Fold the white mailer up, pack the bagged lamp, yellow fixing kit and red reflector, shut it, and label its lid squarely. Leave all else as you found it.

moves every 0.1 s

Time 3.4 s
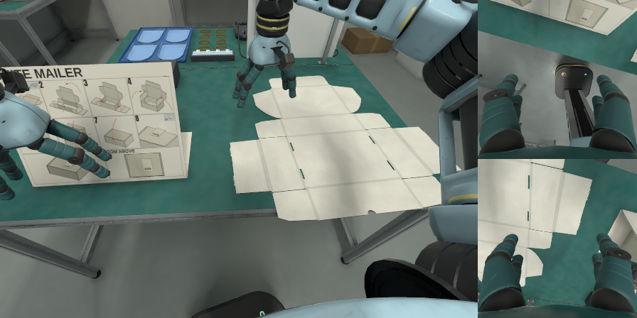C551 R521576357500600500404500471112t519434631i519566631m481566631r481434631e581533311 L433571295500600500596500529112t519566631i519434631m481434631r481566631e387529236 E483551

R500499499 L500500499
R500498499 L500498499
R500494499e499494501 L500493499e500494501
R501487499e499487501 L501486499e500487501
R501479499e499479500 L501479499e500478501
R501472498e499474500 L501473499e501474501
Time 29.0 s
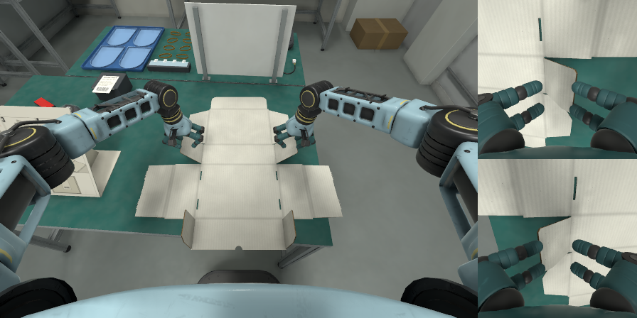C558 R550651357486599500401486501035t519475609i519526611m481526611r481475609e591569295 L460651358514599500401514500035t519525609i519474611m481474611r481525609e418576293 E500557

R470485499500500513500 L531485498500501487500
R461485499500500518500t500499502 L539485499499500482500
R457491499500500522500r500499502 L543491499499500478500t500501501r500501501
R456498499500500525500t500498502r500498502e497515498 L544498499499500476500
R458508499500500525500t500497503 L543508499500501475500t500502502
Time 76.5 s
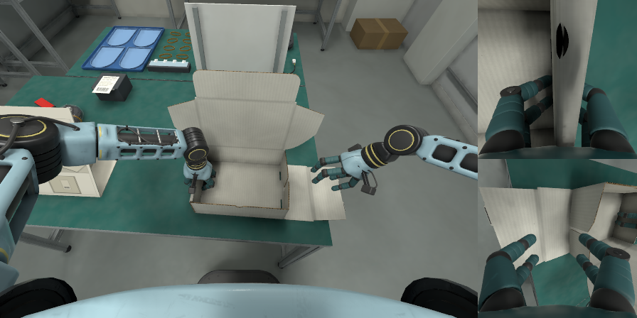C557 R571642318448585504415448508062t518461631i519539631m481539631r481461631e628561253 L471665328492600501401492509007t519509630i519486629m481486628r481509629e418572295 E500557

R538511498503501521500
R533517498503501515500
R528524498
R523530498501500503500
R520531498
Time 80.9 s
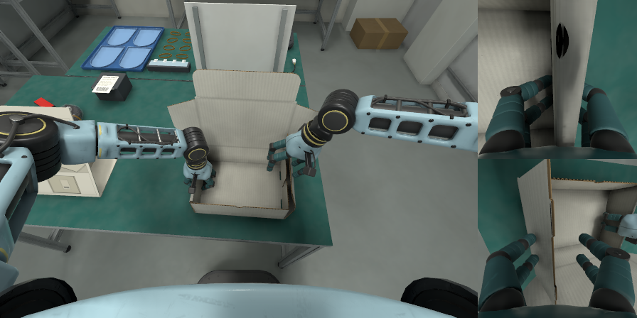C558 R534628322470595503405470508062t519461631i519539631m481539631r481461631e614555280 L472665327492600501401492509007t519509630i519486629m481486628r481509630e418571296 E500557

R460502502500500495500e467497531
R472503501
R486502500500500499500t499501500
R507498499500500501500r500501500
R526495497500500503500r500501500
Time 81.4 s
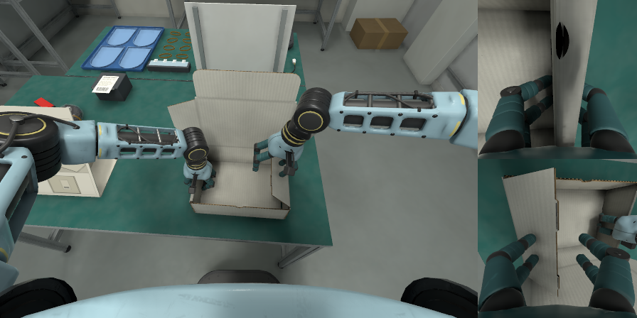C558 R528629323473596503404473509062t519462631i519539631m481539631r481461631e606554287 L472665327492600501401492509007t519509630i519486629m481486628r481509630e418571296 E500557

R542495496500500504500
R552499495500500504500
R556504495500500504500
R558507495500500504500
R559507495500500504500e529502456
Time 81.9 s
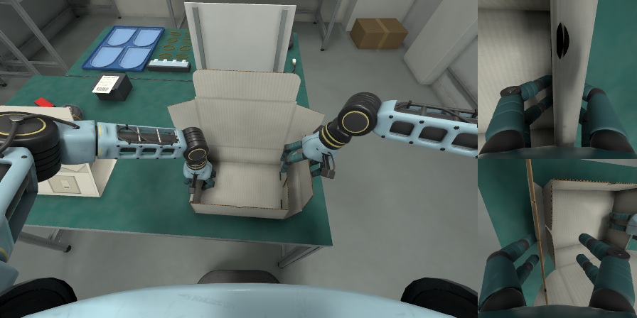C558 R548629321467594503406467508061t518462631i519539631m481539631r481462631e620556272 L472665327492600501401492509007t519509630i519486629m481486628r481509630e418571296 E500557

R560504495500500503500e525500456
R561494495500500503500t500499500e523497454
R560485495500500503500
R544484496500500503500 Lm500501500
R524489497 Lt500499500
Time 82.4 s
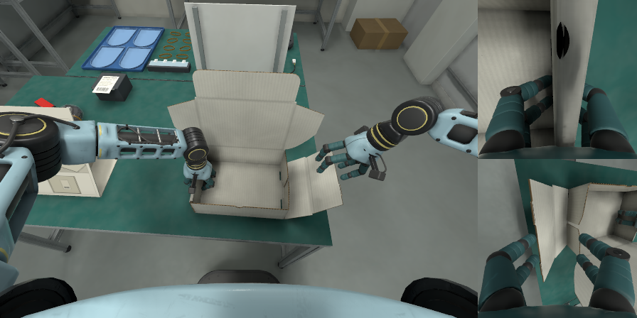C557 R570626319462593504408462508062t518461631i519539631m481539631r481462631e628555255 L471665328492600501401492509007t519509630i519486629m481486628r481509630e418571296 E500557

hold
hold
Lt500498499
hold
R511503499500500500500
R532509497500500502500
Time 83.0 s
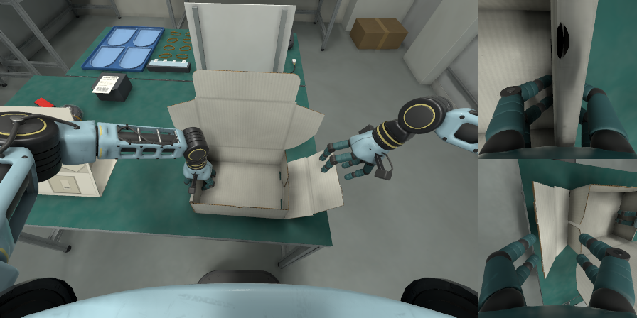C557 R572625319462593503408462508062t518461631i519539631m481539631r481462631e629555252 L472665328492600501401492509007t519509630i519486629m481487628r481509630e418571296 E500557

R550516495500500504500
R558521494501500506500
R552528495501500507500
R539535496501500508500
R520540498501500508500
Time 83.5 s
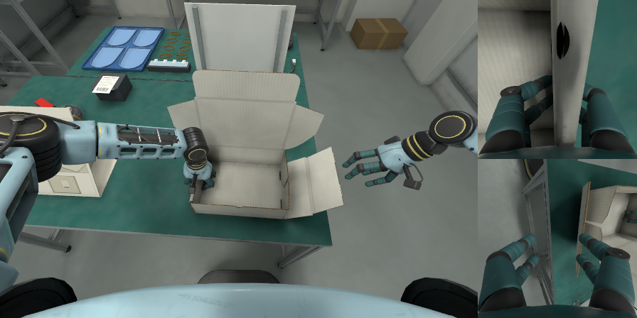C557 R591634317454589504411454508062t518461631i519539631m481539631r481462631e630557245 L471665328492600501401492509007t519509630i519486629m481487628r481509630e418571296 E500557

R501540500501500507500
R485535501501500506500
R473526501501500506500
R466515502501501506500
R462503502501501506500
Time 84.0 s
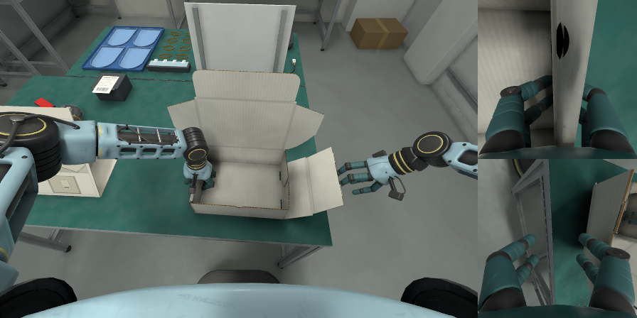C558 R586647317446584504417445507062t518461631i519539631m481539631r481462631e629561251 L471665328492600501401492509007t519509630i519486629m481487628r481509630e418571296 E500557

R461494503501501506500e497501511
R460489503500500506500e497498511
R459488503500500506500
R459489502500500505500
R459491502501500504500
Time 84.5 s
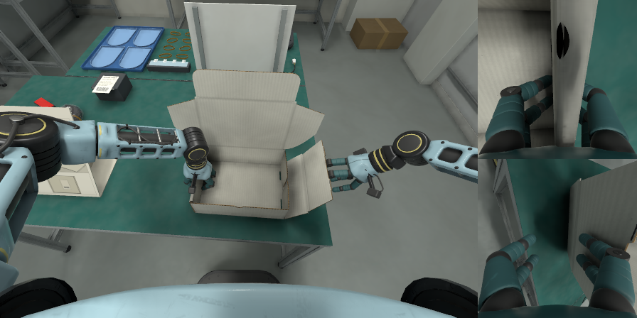C557 R571644319439579505421439507062t518461631i519539631m481539631r481462631e628560255 L471665328492600501401492509007t519509630i519486629m481487628r481509630e418571296 E500557

R458491503i500499500
R458492503500500499500
R458492503500500495500
R457494503499500490500
R456495503499500485500i500501500e482488537
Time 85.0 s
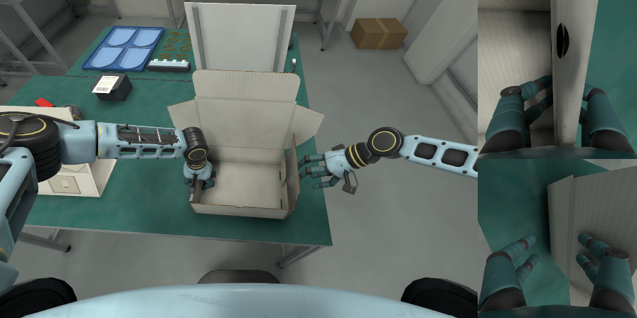C557 R555641320441581505419441507061t518461631i519538631m481539631r481462631e625560262 L471665328492600501401492509007t519509630i519486629m481487628r481509630e418571296 E500557

R456498503499500481500
R458501503498500478500
R461506502498500477500i500504500
R465511503498500476500i500505500m500503500
R474517502499500477500i500505500
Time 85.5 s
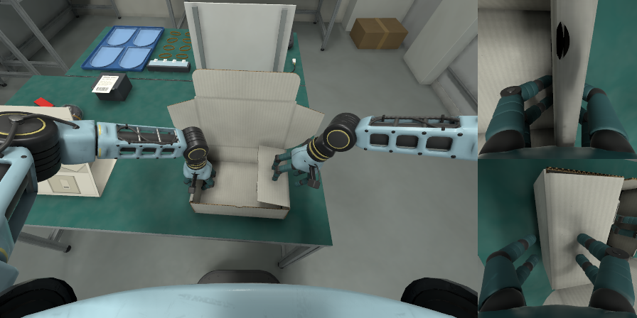C557 R539642321466594502406466508060t518461631i519538631m481538631r481462631e613554281 L471665328492600501401492509007t519509630i519486629m481487628r481509630e418571296 E500557

R483523502500500478500
R491526501500500479500i500501500
R496527500499500481500m500501501e460504526
R501526499499500484500i500499500
R505525499499500488500
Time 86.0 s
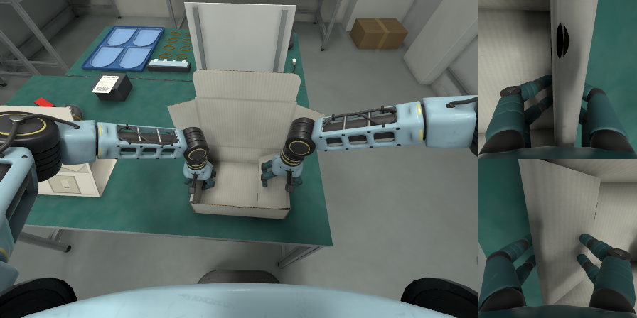C558 R536652322493600501401493509063t518461631i519540631m481540631r481462631e597555293 L472665327492600501401492509007t519509630i519486629m481486628r481509630e419571296 E500557

R509523499500500492500m500499500e491516504 Lt500499500
R511520499e500517499
R512517499i500498501m500498500e504515497
R513515498500500499500m500498500e506510496
R510512498
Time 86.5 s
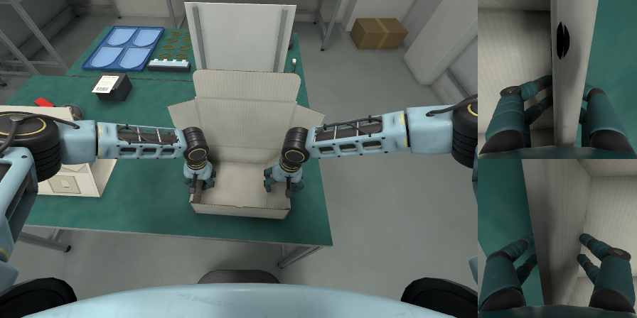C558 R540660321500600500400500509063t518461631i519540631m481540631r481462631e596560294 L472665327492600501401492509007t519509630i519486629m481486628r481509630e418571296 E500557

R507508499m500497500
hold
R501501500i500497500
hold
Rm500497500
Rt500506500i500500499m500499500r500506500
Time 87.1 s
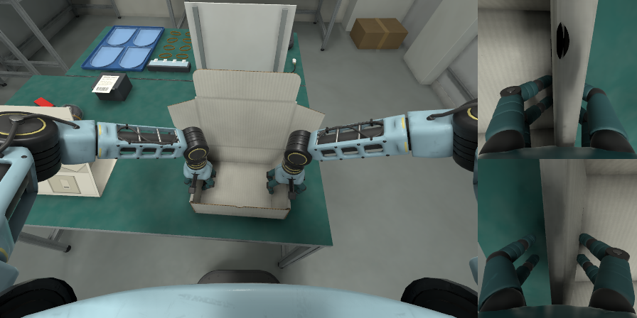C558 R542662321500600500400500509062t518461631i519539632m481539631r481462631e597561293 L472665327492600501401492509007t519509630i519486629m481486628r481509630e418571296 E500557

R500501500500500499500t500512500m500500499r500512500
R499501500500500498500t500512500m500501500r500512500
R499502500500500497500t500512500r500512500
R499502501500500497500t500501499i500495500m500495500r500503499
Rt500506497i500482498m500482498r500512496
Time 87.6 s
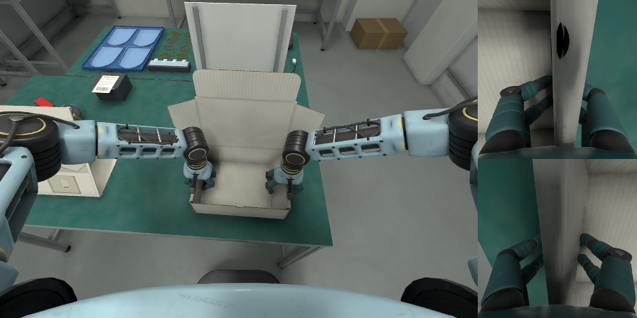C558 R542662321502600500400502509048t518476631i519540631m481540631r481475631e595561294 L472665327492600501401492509007t519509630i519486629m481486628r481509630e418571296 E500557

Rt500513495i500469494m500468494r500523491
R500500500500500499500t500520492i500463488m500462488r500530485
R501500499t500514494i500470489m500470489r500522489
Rt500508497i500474491m500474490 Li500501500m500501500
Ri500483494m500483493r500517492
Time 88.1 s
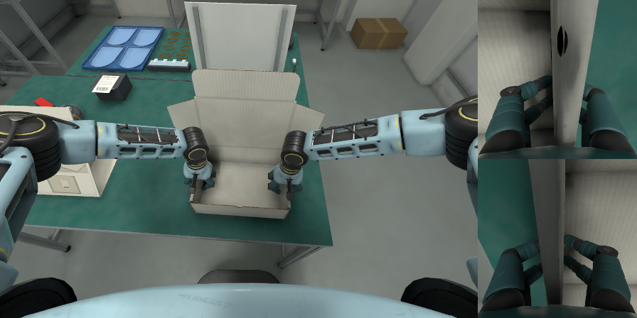C558 R542663321504600500400504509005t518490625i519512626m481512626r481491625e595561294 L472665327492600500401492509007t519509630i519486628m481486628r481509629e418571295 E500557

Rt500514497i500484494m500484494r500523489
R500499499t500514496r500524488
R501499499
Rt500513494i500483492m500482492r500524486
Ri500482491m500481491 Lt500498499
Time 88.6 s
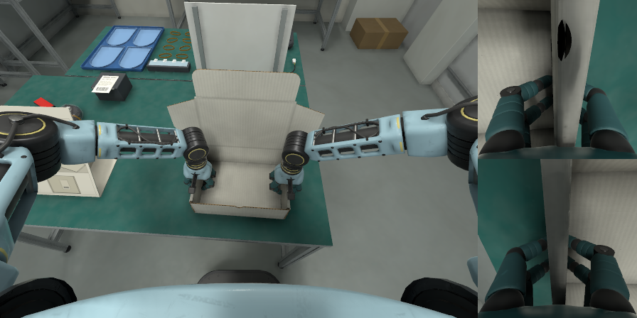C558 R543662321503600500400503509004t518493627i519513628m481513628r481494627e595561294 L472665327492600501401492509007t519509630i519486628m481486628r481509630e418571295 E500557

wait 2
R499499500500500498500t500509495i500484493m500484493r500519489
R499499500500500497500t500505498i500491497m500491497r500513493
R499500500t500502500i500496499m500496499r500509496
R499501500t500501500i500499500m500499500r500506497
R499504500t500499500i500501500m500501500r500504498
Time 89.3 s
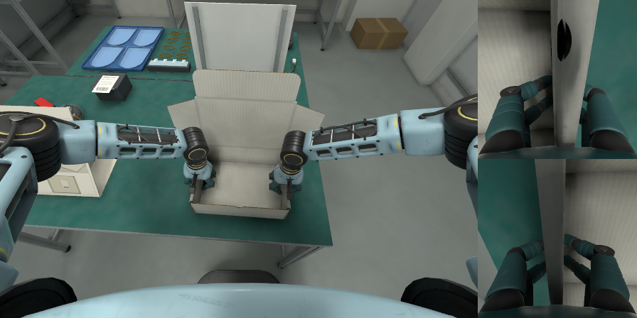C558 R543662321506600500401506509006t518492628i519514628m481515629r481493627e594561294 L472665327492600501401492509007t519509630i519486628m481486628r481509629e418571296 E500557

R499507499i500503501m500502501r500502499
R499509499t500499501i500503501m500503501
R499511499t500503500i500499500m500499500r500505498
R499511500t500501501i500496499m500496499r500503500
R499510500
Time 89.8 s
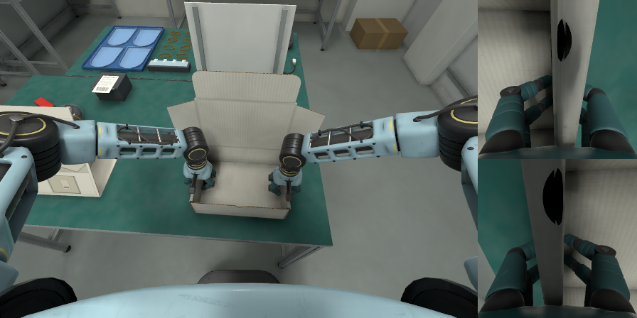C557 R542665321506600500401506509008t518491628i519516629m481516629r481492628e593563295 L472665328492600501401492509007t519509630i519486628m481486628r481509629e418571296 E500557

R500512500i500497500m500497500
R501513500499500499500t500502500
R501514500m500498500
hold
Rm500499500
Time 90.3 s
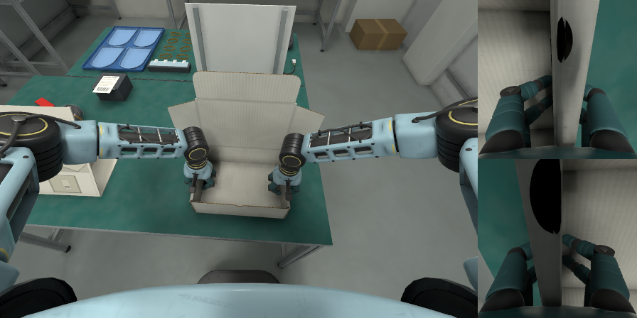C557 R542665322505600500401505509008t518490630i519514628m481514628r481490629e593564296 L472665328492600501401492509007t519509630i519486628m481486628r481509629e419571297 E500557

hold
hold
hold
hold
R500501501500500500500 L500501501500500500500
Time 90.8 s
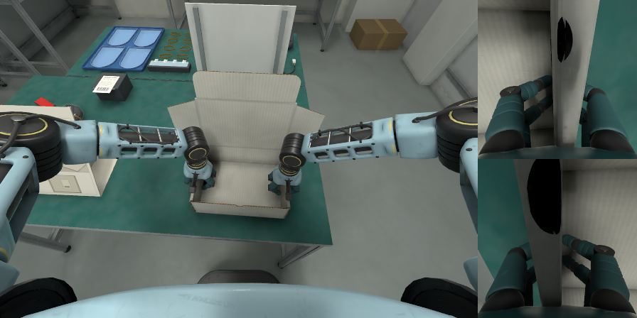C557 R542665322504600500401504509008t518490630i519513628m481514628r481490629e594564296 L472665328492600501401492509007t519509630i519486628m481486628r481509629e419571297 E500557

hold
hold
hold
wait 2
R500500500500500500500 L500500500
hold
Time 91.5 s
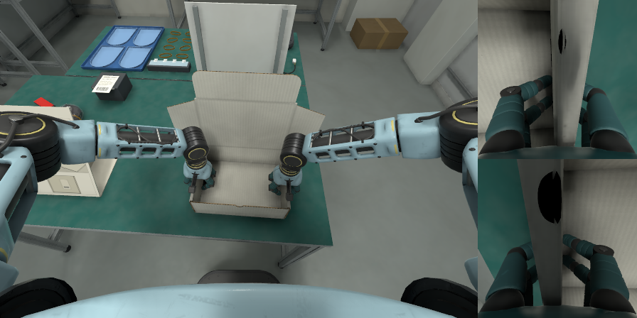C558 R542665321504600500400504509008t518490630i519514629m481514629r481490629e594563294 L472665328492600501401492509007t519509630i519486629m481486629r481509629e418571296 E500557

hold
Rt500503499i500498500m500498500r500506499 L500500499t500497499i500503499m500503499r500494498
R500500499
Ri500498499 L500500499
Rm500497499
hold
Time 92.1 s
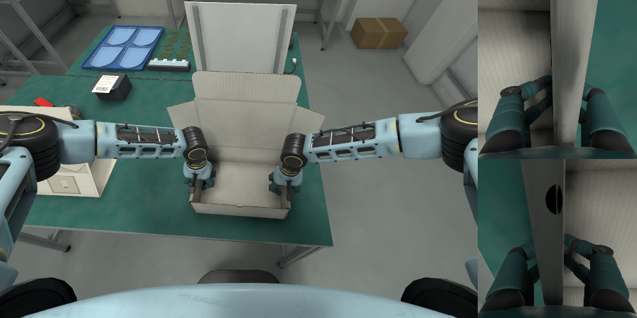C558 R542665321504600500401504509007t518491630i519514629m481514629r481491630e594563294 L472665327492600501401492509006t519508630i519486629m481486629r481509630e418570295 E500557

Rm500498499r500504498 Lt500498500i500502500m500502500r500496499
Rt500501500i500499500m500499500r500501500 Lt500499500i500501500m500501500r500499500
Rt500499500i500501500m500501500r500499500 Lt500501500i500499500m500499500r500501500
Rt500497500i500503500m500504500r500497500 L500500499t500503500i500497500m500497500r500503500
Rt500495500i500505500m500506500r500495500 Lt500505500i500495500m500495500r500505500
R500500499t500480500i500518501m500518501r500478500 Lt500520500i500480501m500480501r500520500
Rt500472501i500528502m500527502r500470501 Lt500530501i500470502m500470502r500529501
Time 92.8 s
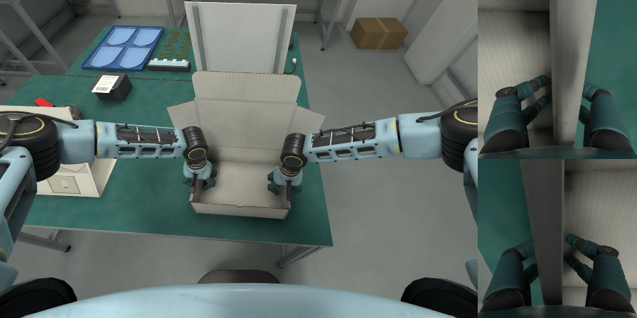C558 R542665321504600500400504509030t518477631i519523630m481524630r481479631e595563294 L472664327492600501401492509030t519522631i519476630m481476630r481521631e418570295 E500557

Rt500476500i500526501m500527501 Lt500525500i500469501m500468501r500525501
Rt500487500i500523500m500525500 Li500472499m500471499r500516500
Ri500518499m500519498 Li500477498m500477498
Ri500513499m500514498 Li500484498m500484498
Rm500505499
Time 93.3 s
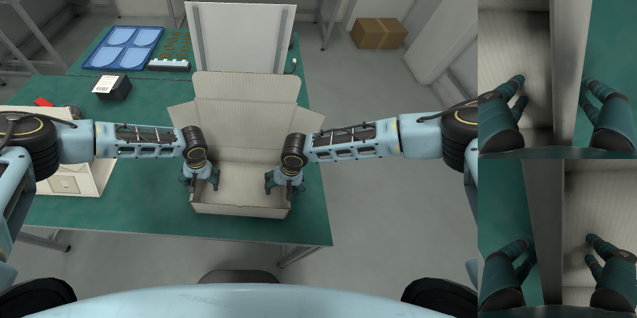C558 R542665321503600500400503509076t518459631i519551630m481554629r481459631e595563294 L472664327493600501401493509082t519542631i519443629m481444629r481541631e418570295 E500557

Ri500504500m500492501 Li500496499m500496499
Ri500501501m500488502 Li500506501m500499500
Ri500498501 Li500510502m500502501
Ri500495501m500491501 Li500511502m500504501
Ri500493501m500491501 Li500511502m500505501
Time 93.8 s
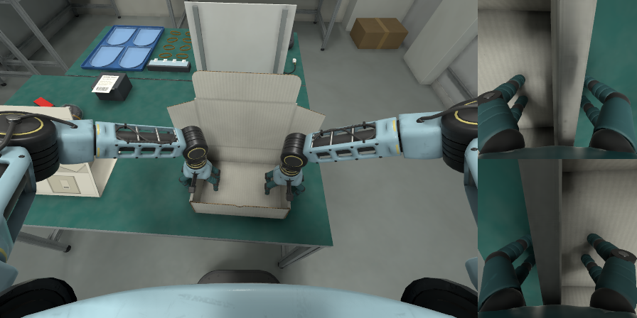C558 R542664321503600500400503509076t518459631i519551631m481546631r481459631e595563294 L472664327493600501401493509080t519542631i519446630m481444630r481541631e418570295 E500557

Ri500492500m500491500 Li500511502m500506502
Ri500492500m500492500 Li500511502m500507502
Rm500493500 Li500511501m500507501
Ri500495500 Li500511501m500508501
Li500510501m500508501
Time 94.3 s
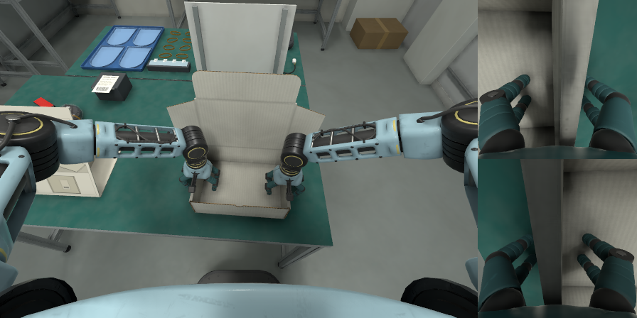C558 R542664321503600500400503509068t518459631i519544631m481541631r481459631e595563294 L472664328494600501401494509072t519542631i519453631m481450631r481541631e418570295 E500557

Lm500508501
Ri500497501
Ri500498501 Lm500507500
Rm500497501
hold
R501501499499500497500i500499501m500500501 L497499498500500503500i500505500
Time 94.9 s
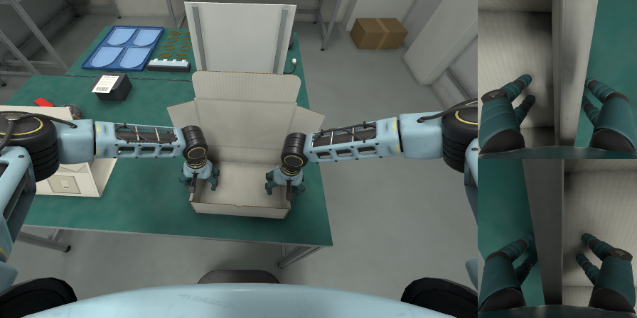C558 R542664321503600500400503509068t518459631i519543631m481538631r481459631e595563294 L472664328494600501401494509071t519542631i519454631m481456631r481541631e418570295 E500557

R502497499499500496500m500501500 L497493498
R502479499i500499500 L498477498m500501500
R502460499m500501500 L499461499i500500501m500499500
R501448498i500498500m500502500 L500457498i500499500m500501500
R502447497500499500500i500499500e514472493 L500463498500499501500i500500499e493488499
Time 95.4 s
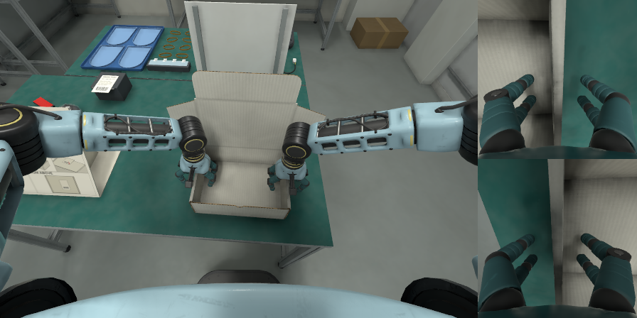C558 R543653321506600500401506509067t518459631i519542632m481540631r481459631e597558293 L472653327491600501401491509068t519542631i519458632m481457631r481541631e415566295 E500557

R510449493500498501500e521472487 L500468499500492500500i500501499e495484500
R521451489 L500469500500484499500
R536458481500497502500 L499466501501475499500
R549468474500497502500 L497464502502469498500
R557479468499497502500 L492463506503463499500
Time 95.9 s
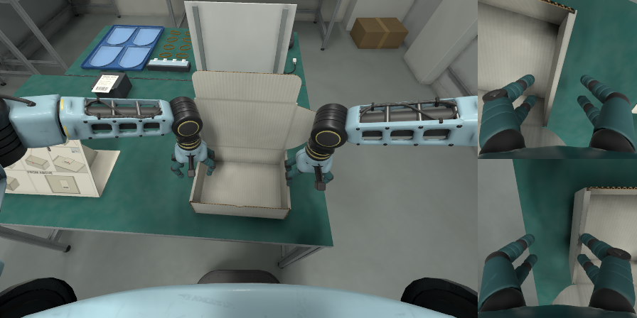C558 R554636315503600501400503506067t518459631i519542632m481541631r481459631e611548282 L471640327493600500402493481067t519542631i519459631m481458631r481541631e412559294 E500557

R561486466499497502500e552510434 L487466510503460498500
R561490466499497502500 L478471510502457498500
R561492466499497502500 L471477507502455498500
R558493467 L465481502502454498500e474491482
R551494470 L463483497502453498500
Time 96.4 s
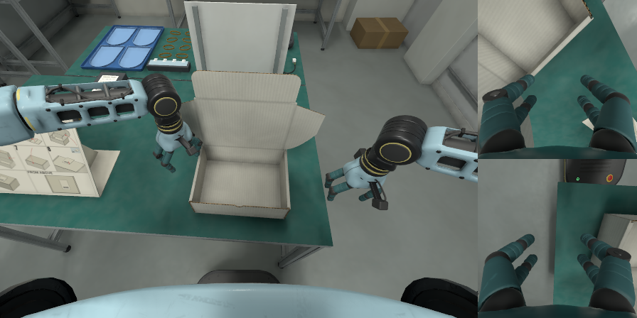C558 R578631302500600501400500502067t518459631i519542632m481541631r481459631e629553253 L461629331496600500430497428067t519542631i519459631m481458631r481541631e404555289 E500557

R536496478499499500500 L461485493502453498500
L462485491501454498500
L461486490501455498500
L462487490500456498500
R500500499500500499500 L462487489500459498500
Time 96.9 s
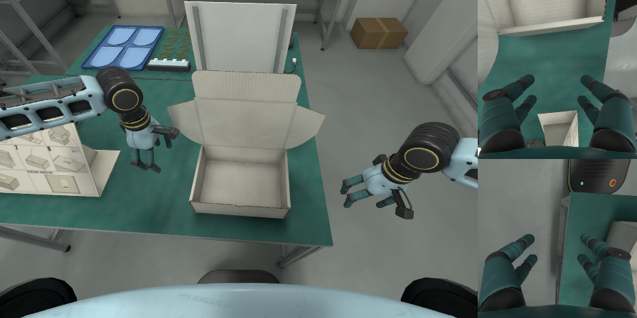C558 R585631298500600500400500501067t518459631i519542632m481541631r481459631e632556240 L446623328499600500487500401067t519542631i519459631m481458631r481541631e392554278 E500557

L463486489500462499500e479495470
L463486488500466499500e481496471
L464487489500471499500e484497472
L467488490500480499500e487498475
L471489491
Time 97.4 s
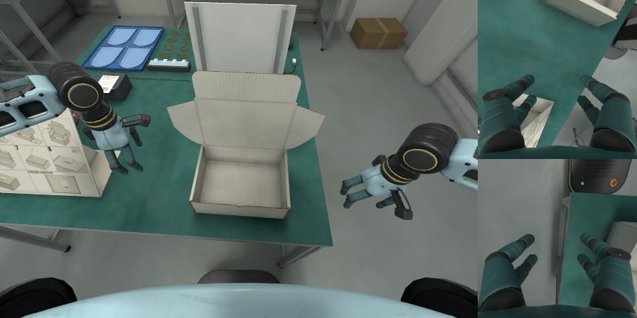C558 R585631298500600500400500501067t518459631i519542632m481541631r481459631e632556241 L432618324501600500528500404067t519542631i519459631m481458631r481541631e384553266 E500557

L480492493
hold
hold
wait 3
R500499499
R501499499 L499500499
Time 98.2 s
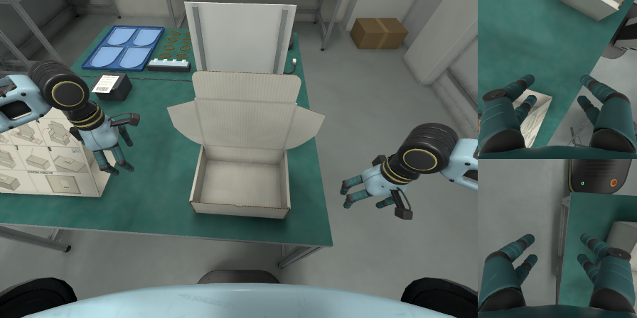C558 R585631298500600500400500501067t518459631i519542632m481541631r481459631e632556241 L428617323501600500529500404067t519542631i519459631m481458631r481541631e382553262 E500557

hold
hold
hold
R500500499 L500500499
R500505499e500506500 L500505499e501505501
R500513499e500514500 L500513499e501513501
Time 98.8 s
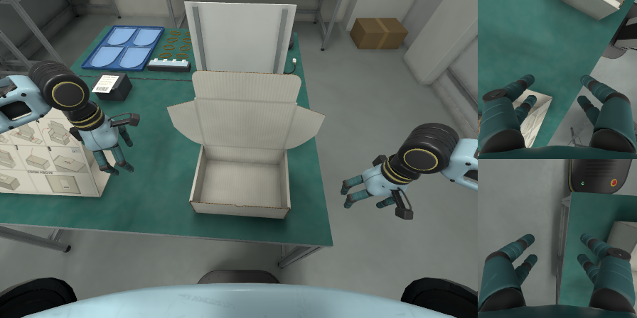C558 R585631298500600500400500501067t518459631i519542632m481541631r481459631e632556241 L428617323501600500529500404067t519542631i519459631m481458631r481541631e382552262 E500557

R500523499e500523501 L500523499e501522501
R500529499e500528501 L500529499e501528501
R500531499e500530501 L500531499e500531501
R500528499e500530500 L499528499e500530501
R500519499e500523500 L499519499e500523501
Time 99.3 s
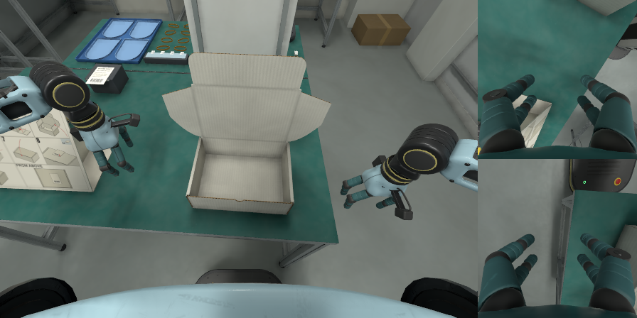C558 R585631298500600500400500501067t518459631i519542632m481541631r481459631e632555241 L428617323501600500529500404067t519542631i519459631m481458631r481541631e382551262 E500557

R500510499 L500510499
hold
hold
L500500499
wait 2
B500502498
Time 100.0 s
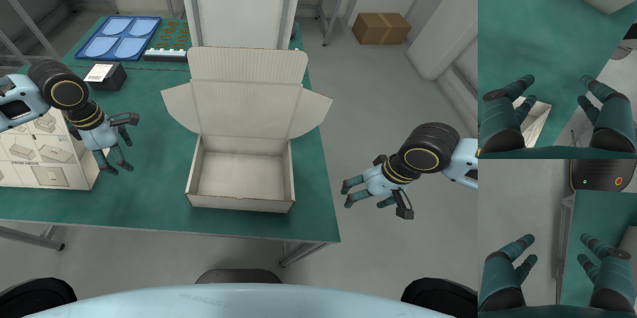C558 R585631298500600500400500501067t518459631i519542632m481541631r481459631e632556240 L428617323501600500529500404067t519542631i519459631m481458631r481541631e382552262 E500557

B500507494
B499515487
B499523479
L497501499500500500500 B499531471
B499538465
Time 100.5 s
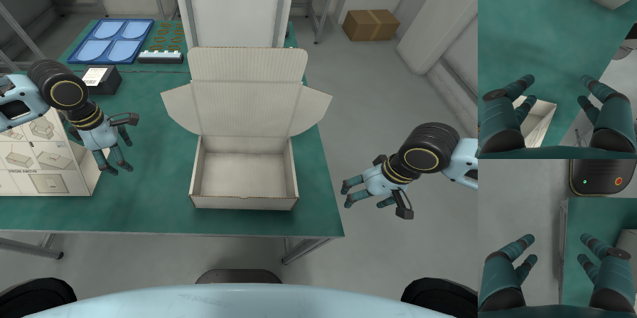C558 R585631298500600500400500501067t518459631i519542632m481541631r481459631e631556241 L428617323501600500529500404067t519542631i519459631m481458631r481541631e381552262 E500557

B498545459
L499500499 B499552453
B499558448
B499562443
B499566440
